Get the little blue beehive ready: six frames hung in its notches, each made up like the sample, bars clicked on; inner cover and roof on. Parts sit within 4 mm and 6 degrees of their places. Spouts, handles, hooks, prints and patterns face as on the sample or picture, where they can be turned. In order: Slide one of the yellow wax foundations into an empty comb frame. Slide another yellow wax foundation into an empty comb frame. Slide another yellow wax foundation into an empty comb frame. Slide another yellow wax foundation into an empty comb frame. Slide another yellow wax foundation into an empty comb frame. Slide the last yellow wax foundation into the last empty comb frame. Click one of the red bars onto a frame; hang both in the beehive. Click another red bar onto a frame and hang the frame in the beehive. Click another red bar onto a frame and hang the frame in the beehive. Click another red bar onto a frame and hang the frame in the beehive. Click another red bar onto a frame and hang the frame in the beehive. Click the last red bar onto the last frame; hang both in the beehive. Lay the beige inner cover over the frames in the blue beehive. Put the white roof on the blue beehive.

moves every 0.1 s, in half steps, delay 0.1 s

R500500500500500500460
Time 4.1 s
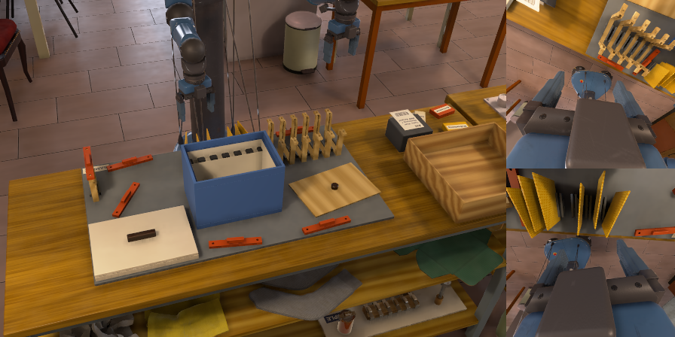C540 R461758620500600500415500447094e444708698 L579723655500600500415500447094e551688726

R514500500496500498460 L502506512498502498500
R536502503490502494460 L503516532492504494500
R562504503482504490500 L505528556486504488500
R586502504474506485460 L504534578480506484500
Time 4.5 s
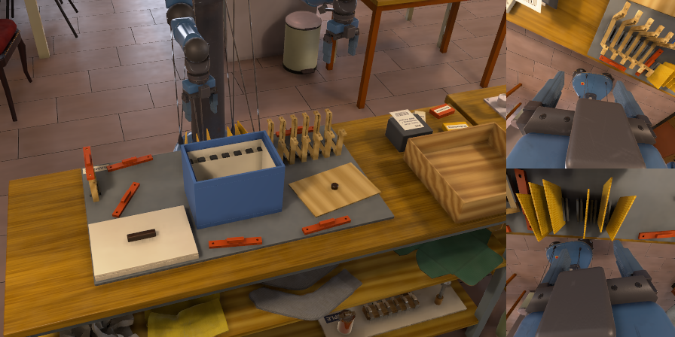C540 R467758620503600495415500448076e444709699 L579725659503600496414501449094e550692730

R600504506472508483460 L500530592476504481500
R602502506470508483460 L494520598474500483500
R600506504470506483473 L486510596472498485500
R596510502472506483500 L480500592472496485500
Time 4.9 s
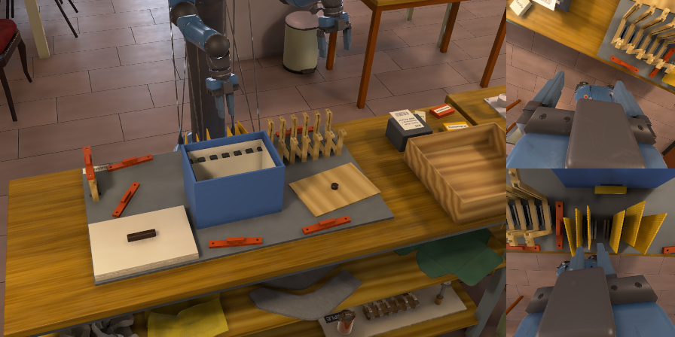C540 R489759621513595473412499453018e446711707 L579731680516596477414503450094e541708755

R572520502478506488500 L478494592472496485500
R534534501488502494500 L478492594472496485500
R508532500 L478492596474498487500
R500514500500500498500 L480494594474500487500
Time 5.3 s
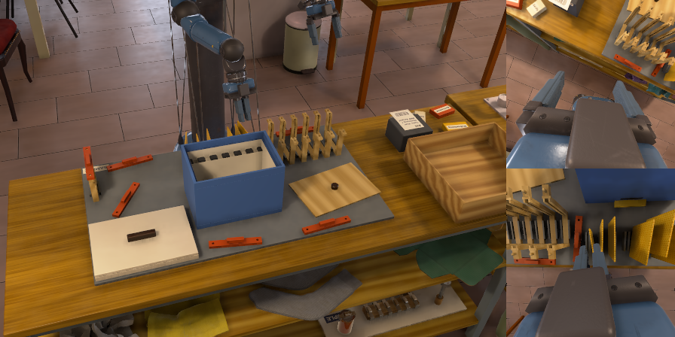C540 R501765621519590461410500455013e447712712 L574730701527587458415501447094e528714786

L482494580478500488500
L487496562484500490500
L493498536490500494500
L500500512
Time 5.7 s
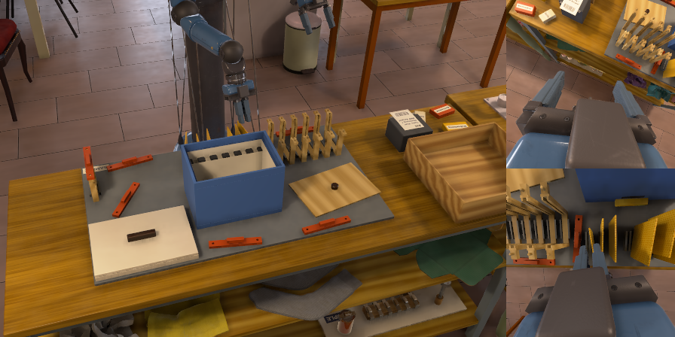C540 R501765622520590461410501456013e447712712 L570728717534577446415500447094e512708812

hold
hold
R500502498
R500512498
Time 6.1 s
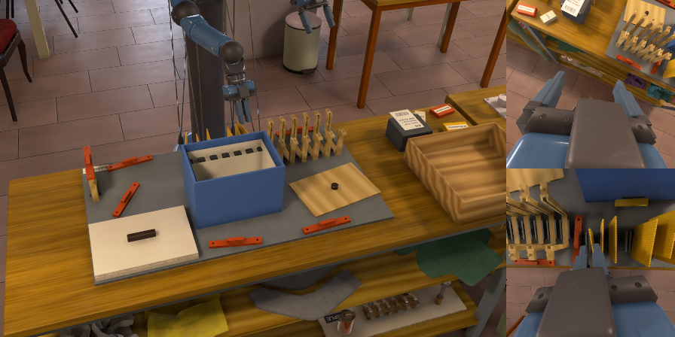C540 R501766621520590461410501456013e447712712 L571729717534577445415500447094e510707814

R500522498498500500500
R500528500
R502532500
R502530498
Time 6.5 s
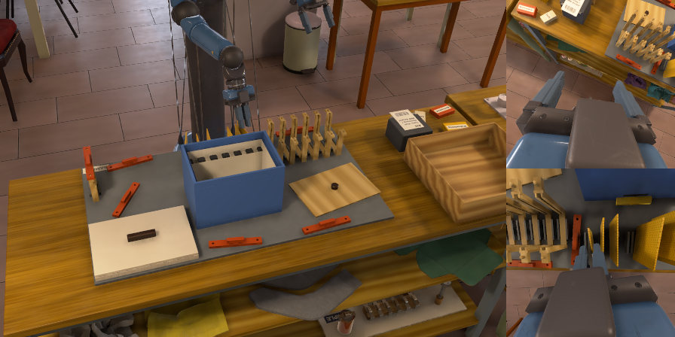C540 R501771621520590461410500456013e447712711 L570728717534577445415500447094e510707814

R500526500500500500497
R498516502
hold
R500500500500502500497
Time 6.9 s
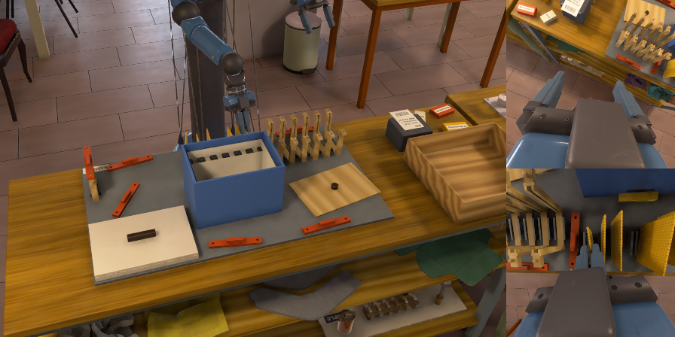C540 R501776621520590461410500456009e447712711 L570729717534577445415500447094e510707814

hold
R500500500500500500497
hold
hold
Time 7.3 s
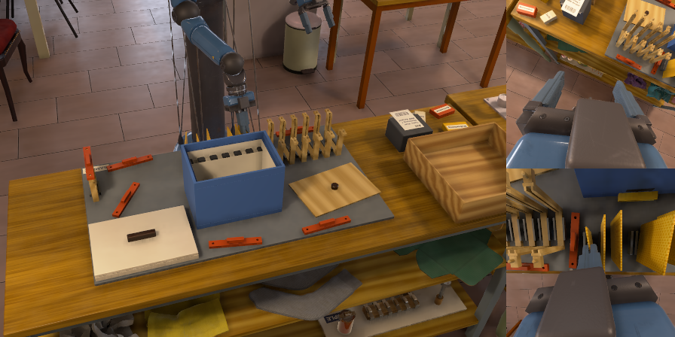C540 R501776621519590461410500456002e448712711 L570729717534577445415500447094e510707814

R500500500500500500506
hold
hold
R500478500
R500456500
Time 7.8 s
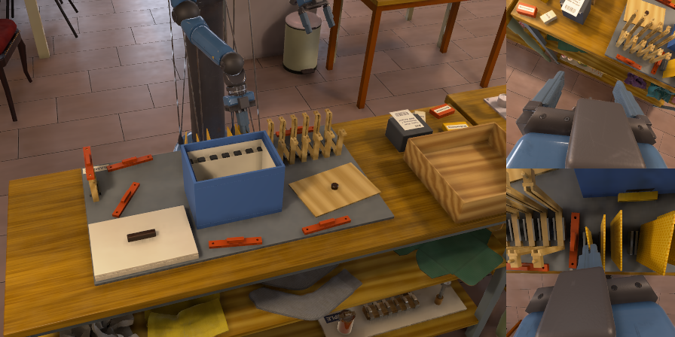C540 R501776621519590461410500456002e448712711 L570729717534577445415500447094e510707814

R506434500
R514420502500502500500
R530414503498504500500
R548416505496506498500
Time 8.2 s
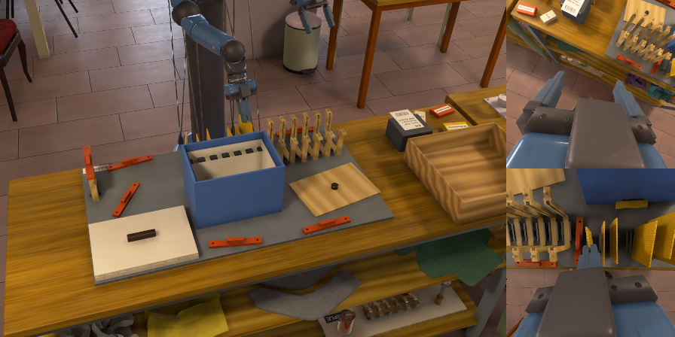C540 R503762621519590460410500457002e448712711 L570729717534577445415500447094e510707814

R562420507494508498500
R568424508496506498500 L500500500
R572430510498506500500
R576436510498506500500
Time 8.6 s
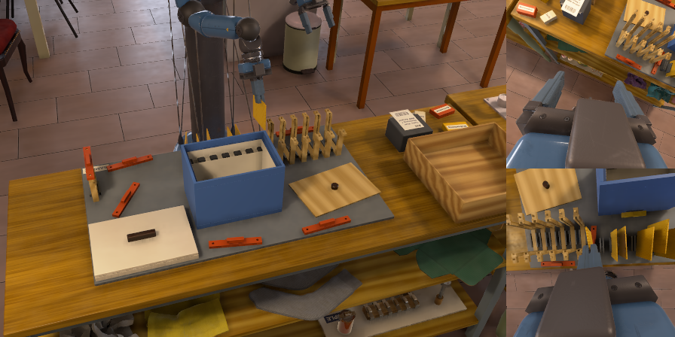C540 R515744623518588456408500461002e454710708 L570729717534577445415500447094e510707814

R582442512
R586446514498502498500
R588450516
R588452514500502498500
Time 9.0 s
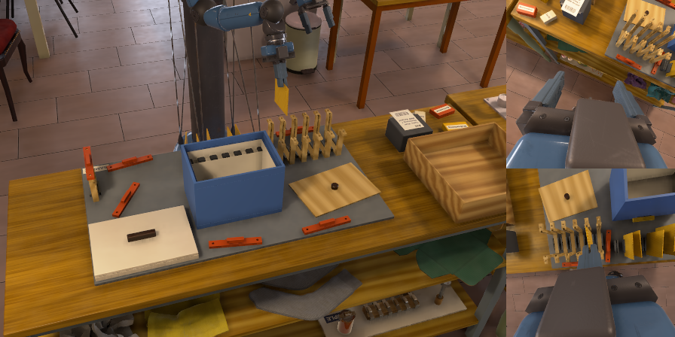C540 R533731625517587454407500464002e466705702 L570729717534577445415500447094e510707814

R588454514500504500500
R588452512500504500500
R588452512498504498500
R588452510498504498500
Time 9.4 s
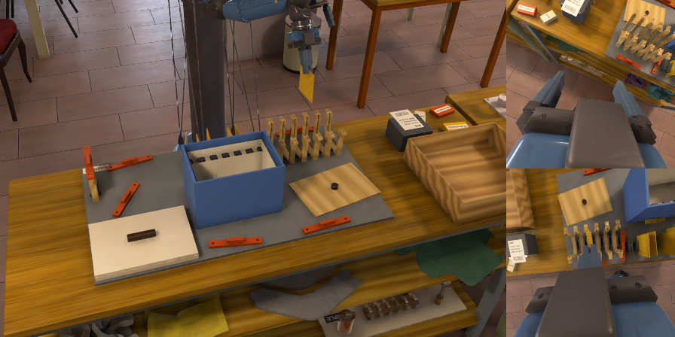C540 R553721628516587454406500467002e481696698 L570729717534577445415500447094e510707814

R588452510
R584452510498504498500
R566462509
R544472507
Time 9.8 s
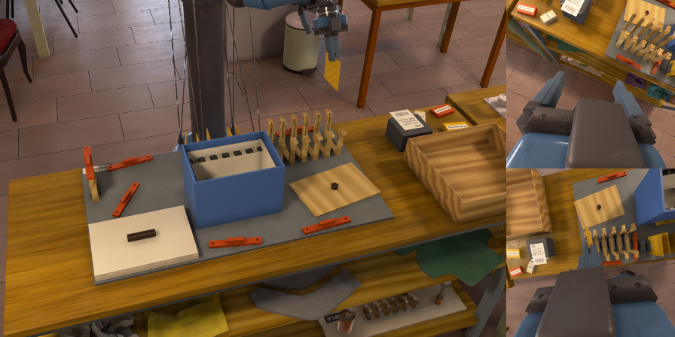C540 R572710630515586452405500470002e496683695 L570729717534577445415500447094e510707814

R522484503
hold
R498500500500502500500
hold
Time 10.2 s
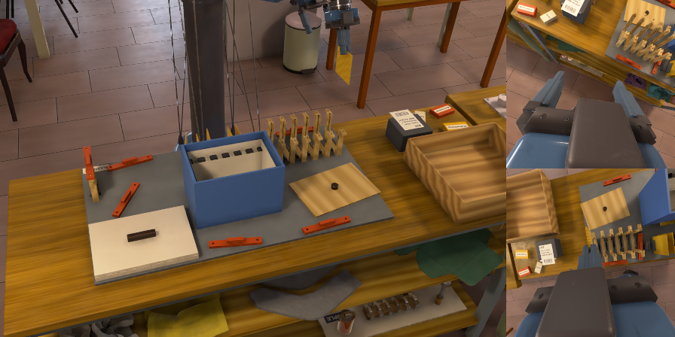C540 R578707631515586452405500470002e501678695 L570729717534577445415500447094e510707814

R500500500
hold
R500506500e500508500 L500506500e500506500
R500518500e500520500 L500518500e500518500
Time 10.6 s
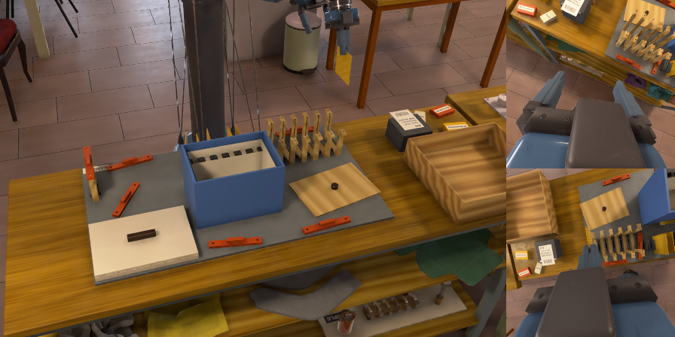C540 R578707631515586452404500471002e501678695 L570729717534577445415500447094e510707814

R498530500e500532500 L500530500e500532500
R498540500e500540500 L500540500e498538502
R500550500e498544502 L500550500e498538504
R500550500e498542502 L500548500e498538504
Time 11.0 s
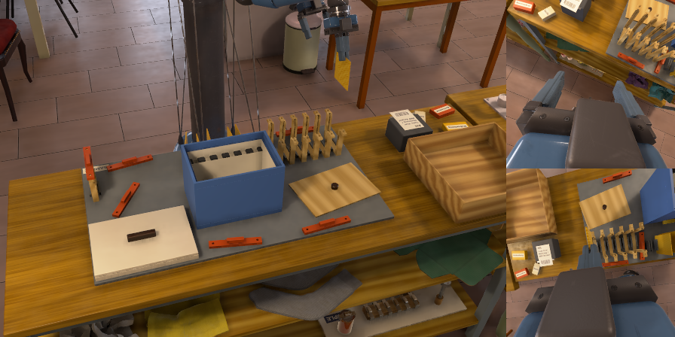C540 R578713631515586452404500471002e501684695 L570735717534577445415500447094e510713814

R500542500e500540500 L500542502e498538502
R500538500e500540500 L498538502e500540500
R500538500e500540500 L498538500e500542500
R500538500e500540500 L500538500e500542500
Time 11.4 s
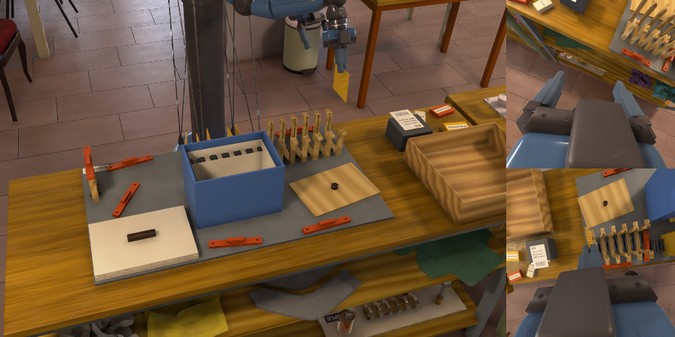C540 R578724631515586452404500471002e501693695 L570745717534577445415500447094e509722815

R500538500e500540500 L500538500e500540500
R500538500e500540500 L500538500e500540500
R498540502e500542500 L500540500e500540500
R498540502e500542500 L500540500e500540500
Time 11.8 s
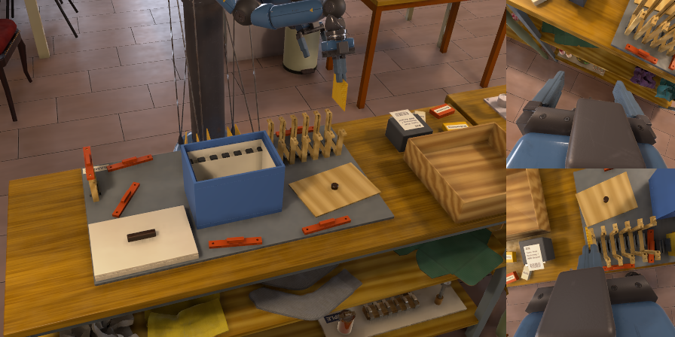C540 R578732631515586452404500471002e501702695 L570754717534577445415500447094e510731815

R500536500e500540500 L500536500e500540500
R500536500e500538500 L500538500e500540500
R500536500e500538500 L500536500e500540500
R500526500e502536500 L498526500e502542496
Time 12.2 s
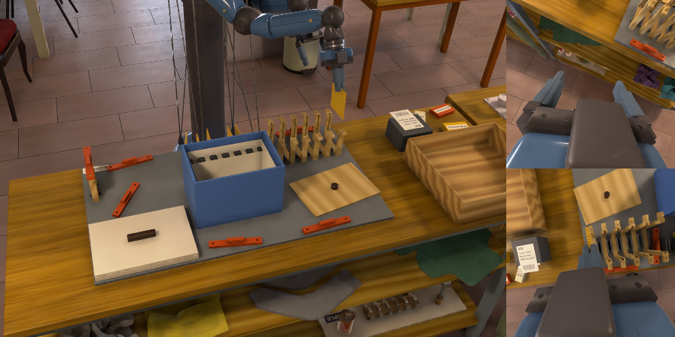C540 R578741631515586452404500471002e501711695 L570763717534577445415500447094e510740815

R500512500e502522500 L500512500e502528496
hold
hold
hold
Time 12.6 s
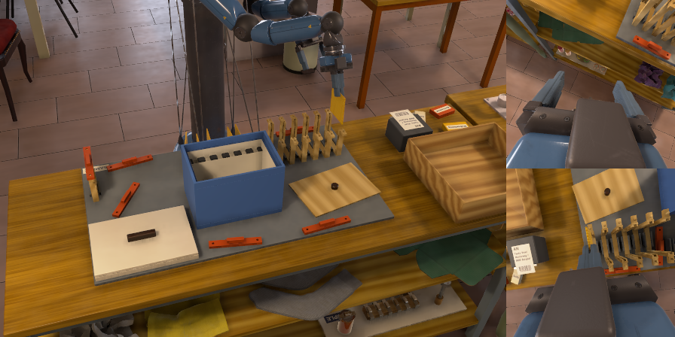C540 R578745631515586452404500471002e501716695 L571767717534577445415500447094e510746814

hold
R500502500
R500508500496500500500
R500512502
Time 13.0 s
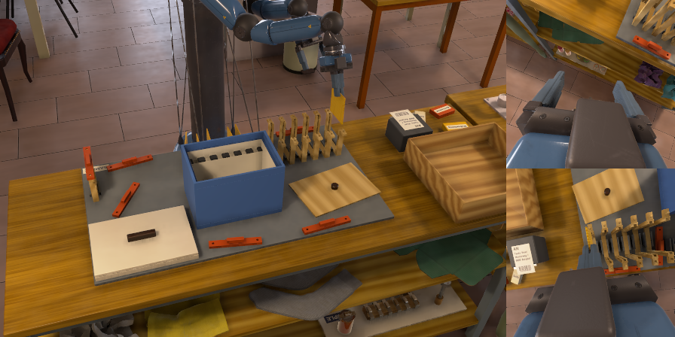C540 R578745631515586451404500471002e501716695 L570767717534577445415500447094e510745814

R498514502496500500500
R498512502498500500500
R498508504
R500506504
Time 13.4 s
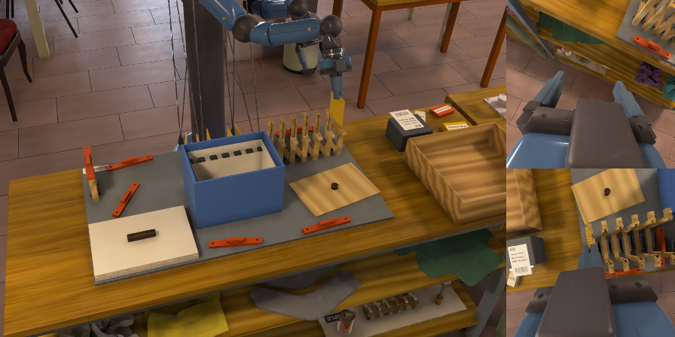C540 R578748632515585449404499471002e500718696 L570767717534577445415500447094e510745814

R500508500506500502500
R502512494510500502500
R502516490510500502500
R500524492508500502500
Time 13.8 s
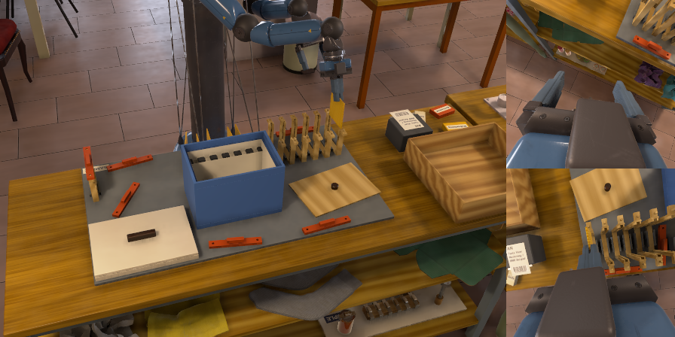C540 R578750631514587453404500471002e501716695 L570767717534577445415500447094e510745814

R500534496
R500542500502500500500
R500554500
R500560500
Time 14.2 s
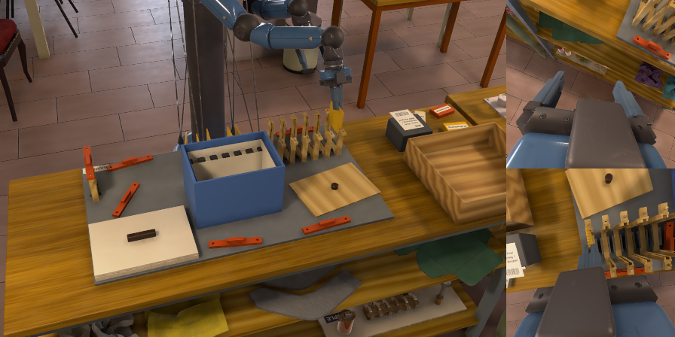C540 R578759630513589456404500471002e501715693 L570767717534577445415500447094e510745814

R500560500
R500554500
R500540500
R500524500
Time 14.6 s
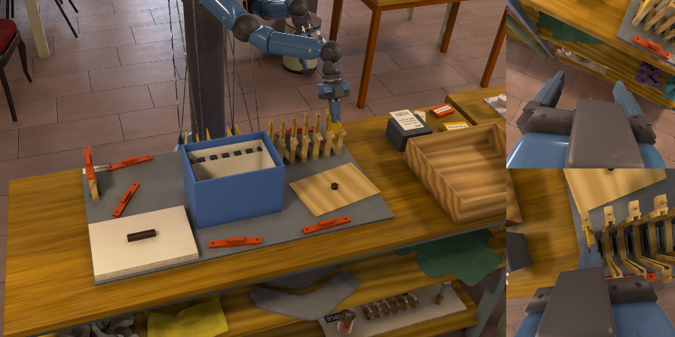C540 R578772630513589456404499471002e501716694 L571767717534577445415500447094e510745814

hold
R500502502
hold
hold
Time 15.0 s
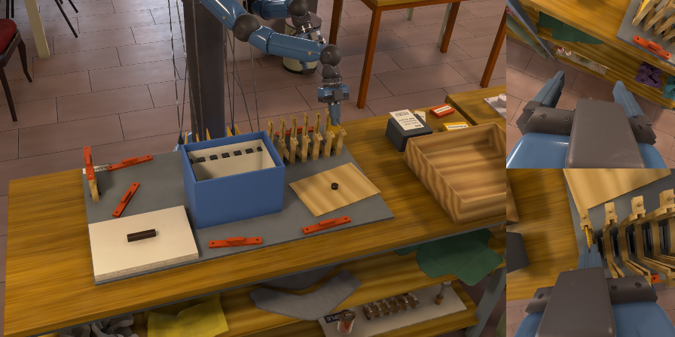C540 R578774630513589456404500471002e501716694 L570767717534577445415500447094e510745814

R498500500500500500512
hold
R500500500
hold
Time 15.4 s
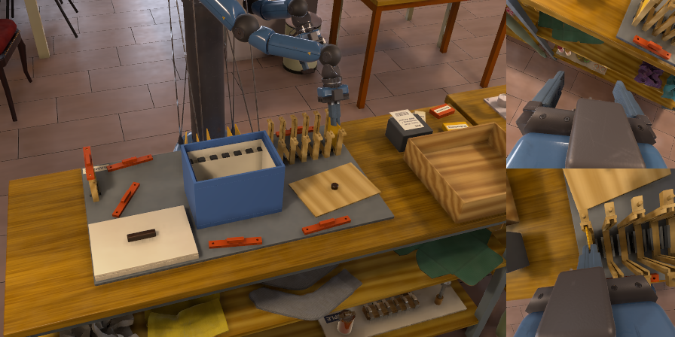C540 R578774630513589456404500471002e500716694 L571767717534577445415500447094e510745814

hold
hold
hold
hold
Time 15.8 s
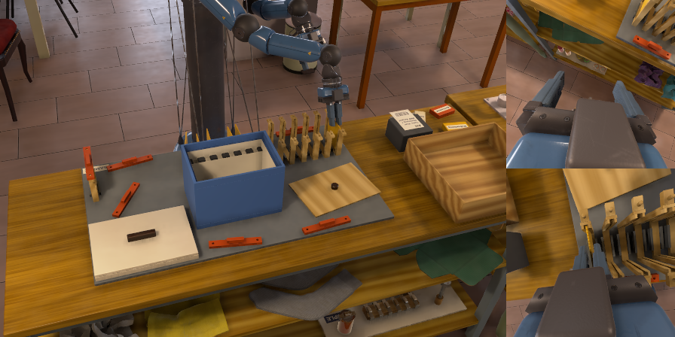C540 R578774630513589456404500471014e501716694 L570767717534577445415500447094e510745814

R500478500
R498454500500500500497
R488438498
R470434495
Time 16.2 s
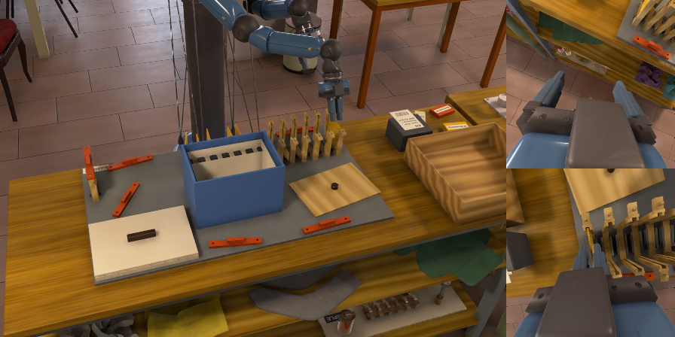C540 R578767630513589456404500471014e500716694 L571767717534577445415500447094e510745814

R440456489
R412484482
R400498482502500502500
R398502482
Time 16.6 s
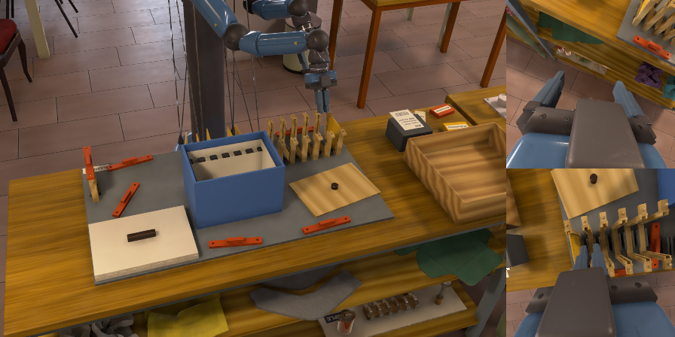C540 R564759627513589456404500471011e492725694 L571767717534577445415500447094e510745814

R396502480
R398502480
R398502482
R398502482
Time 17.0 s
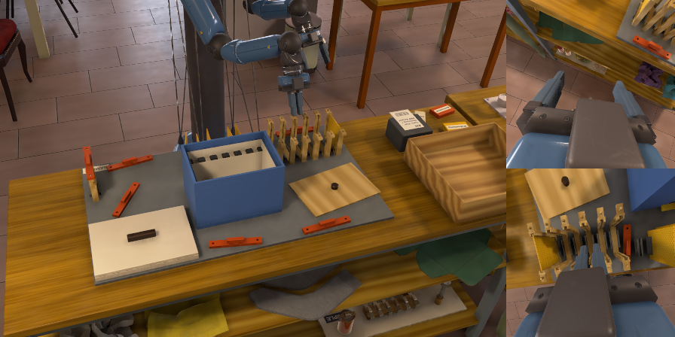C540 R541759623513589457404500471011e478735695 L570767717534577445415500447094e510745814

R398502482502500500500
R400502482
R400500482
R400500482500500502500
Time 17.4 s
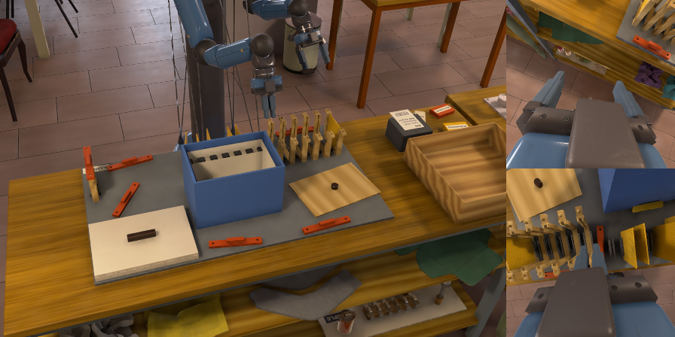C540 R519759619513590458404500470011e465742697 L570767717534577445415500447094e510745814

R402504482
R410510482502500502500
R440526489
R474536495
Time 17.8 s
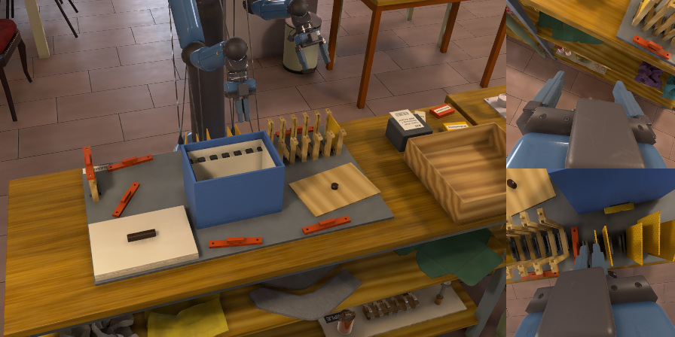C540 R498761615513590458405500470011e455746700 L570767717534577445415500447094e510745814

R494524498 L500500500
R500508500
hold
hold
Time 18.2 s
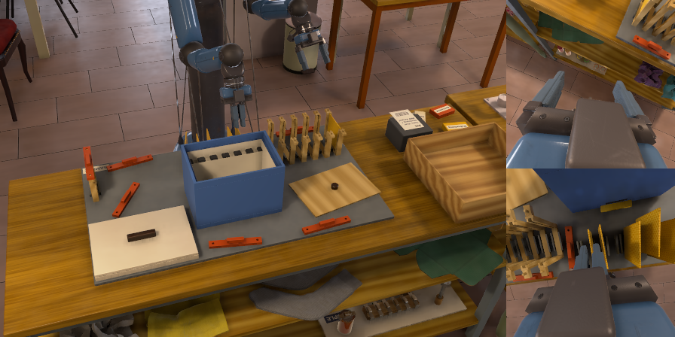C540 R497766615512590459405499470011e452747701 L570767717534577445415500447094e510745814

hold
R500518502
R500536504500502498500
R500542504
R500538502500500500497
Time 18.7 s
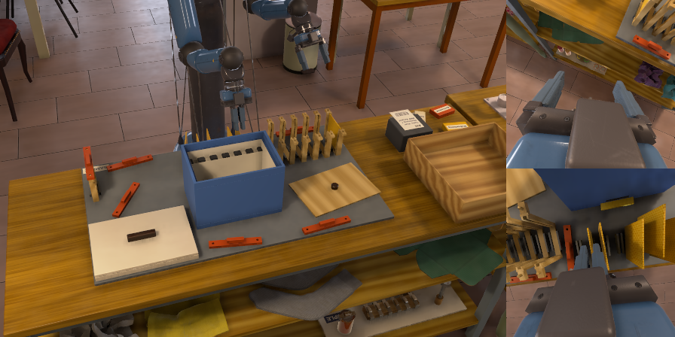C540 R497770615513590459404500471011e451747703 L570767717534577445415500447094e510745814

R500526500
hold
R500500500
R500500500500500498497
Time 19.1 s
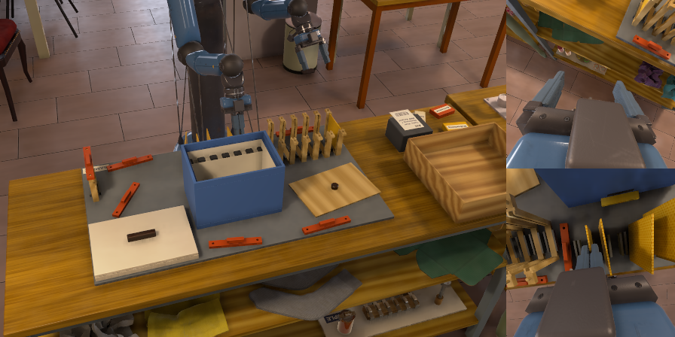C540 R497775616512590459404500471006e450748705 L570767717534577445415500447094e510745814

hold
hold
hold
hold
R500476500
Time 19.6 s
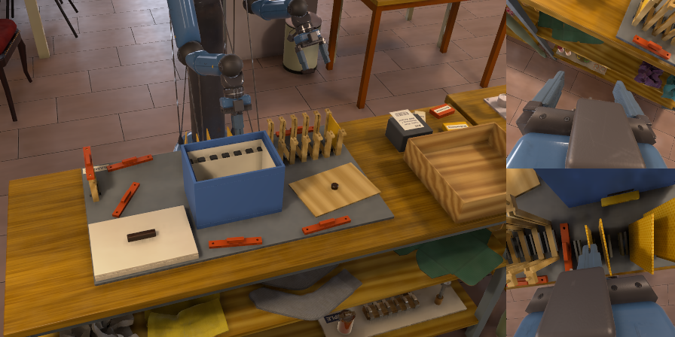C540 R497775616513590459404501471002e450748705 L570767717534577445415500447094e510745814

R502450500
R504426500
R508412502
R522404504
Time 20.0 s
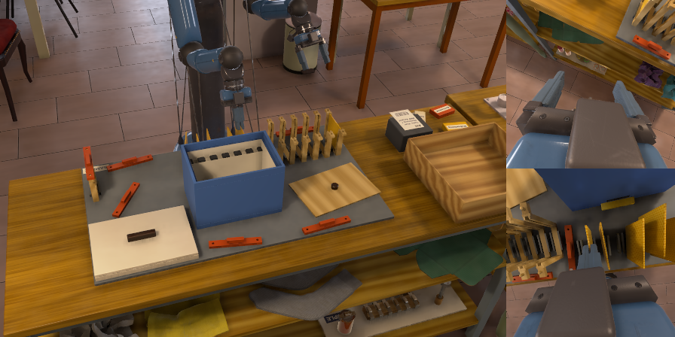C540 R497766616513590459404501471002e452747702 L570767717534577445415500447094e510745814

R538406507498500502500
R562420511
R584440514
R598464516
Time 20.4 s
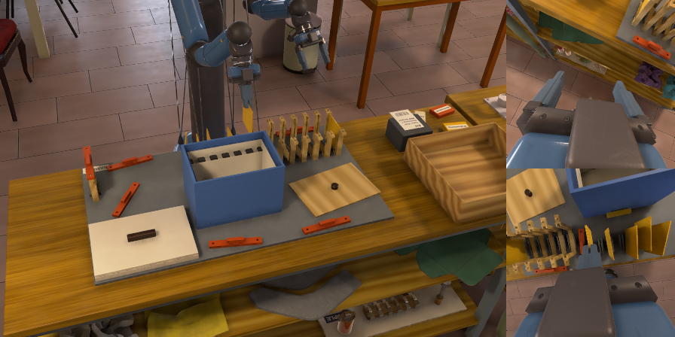C540 R505746617513590458404500471002e461742694 L570767717534577445415500447094e510745814

R604480518498500498500
R604484518496500498500
R604484518496500498500
R604486520494500496500
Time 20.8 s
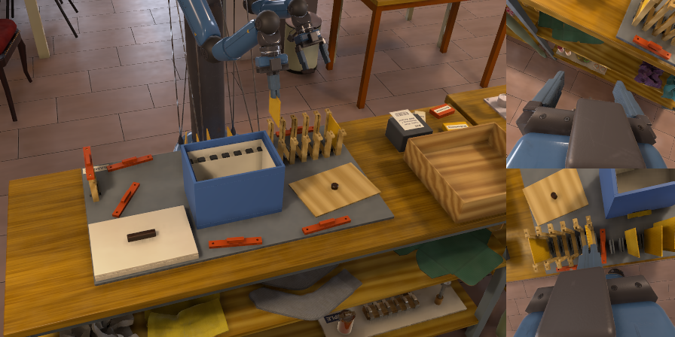C540 R528740621513589456404500471002e474735691 L570767717534577445415500447094e510745814

R606488520494500496500
R606494520494500498500
R602502518
R592516516
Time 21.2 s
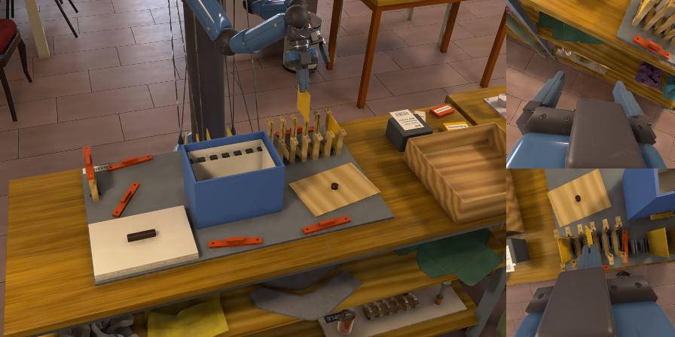C540 R551737625514587453404500471002e487728692 L570767717534577445415500447094e510745814

R576526512498500498500
R544532507
R514528502
R498516498
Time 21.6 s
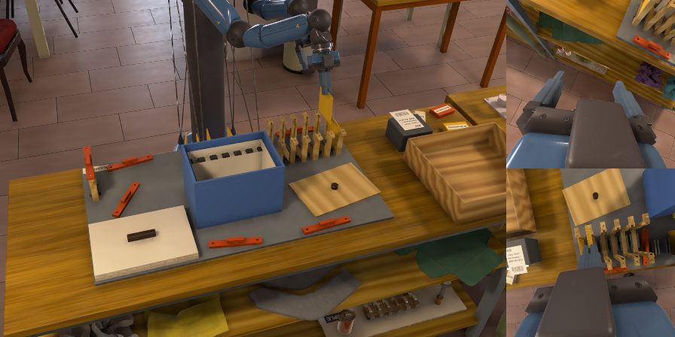C540 R568743628514586452404500472002e495722694 L571767717534577445415500447094e510745814

hold
hold
R500500500
hold
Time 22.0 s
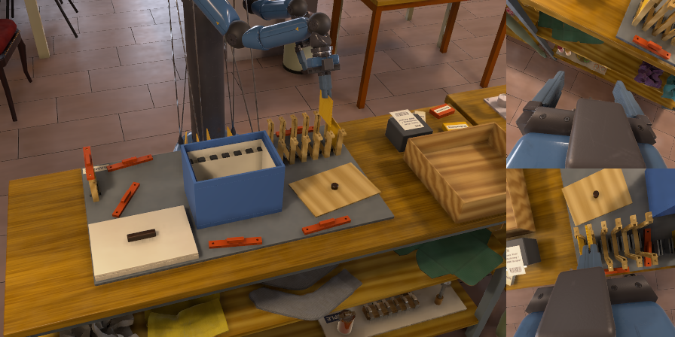C540 R568745628515586452404500471002e495722694 L570767717534577445415500447094e510745814

hold
hold
R500504502498498500500
R500510504
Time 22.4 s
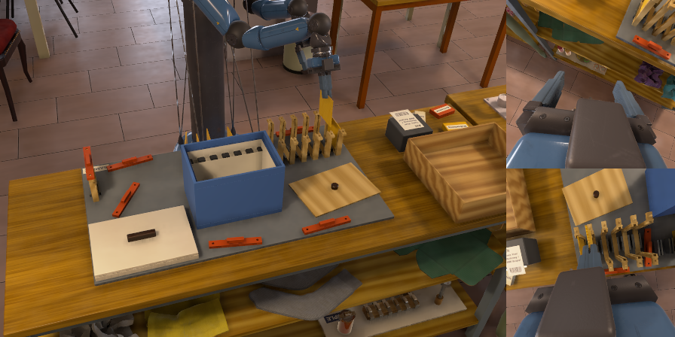C540 R568745628515586451404500471002e495723694 L570767717534577445415500447094e510745814

R500512504
R500512504
R498508504
R498506504500500502500
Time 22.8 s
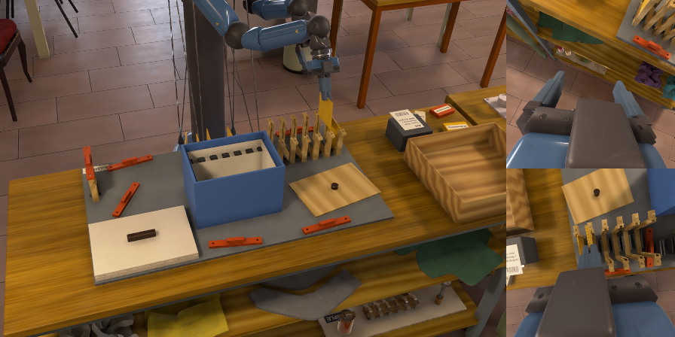C540 R568748629515586451404500471002e494724695 L570767717534577445415500447094e510745814

R500506500504500502500
R502510494510500502500
R502516492510500502500
R502524492508500502500
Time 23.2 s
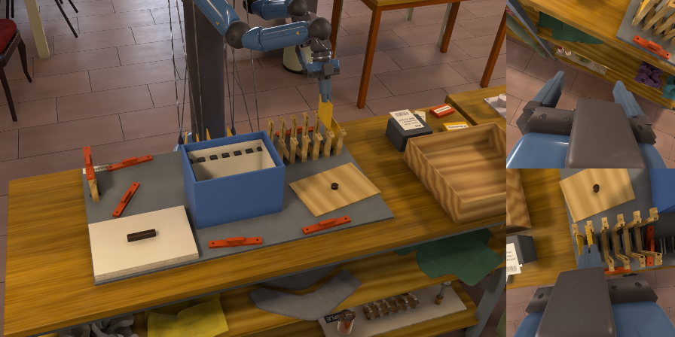C540 R568750628514588455404500471002e494723694 L570767717534577445415500447094e510745814

R502534496
R500542498502500500500
R498554500
R500558500
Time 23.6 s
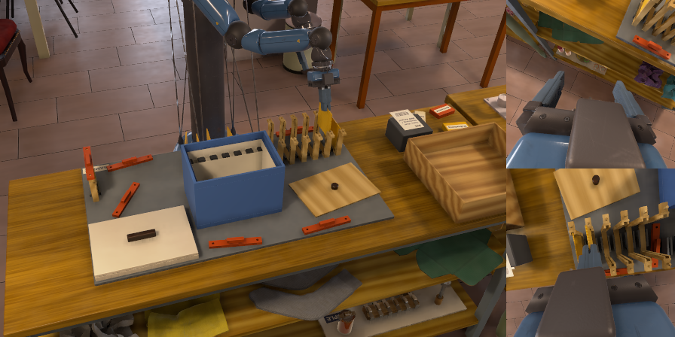C540 R568758627513590458404500471002e494722693 L570767717534577445415500447094e510745814

R500560500
R500554500
R500540500
R500524502
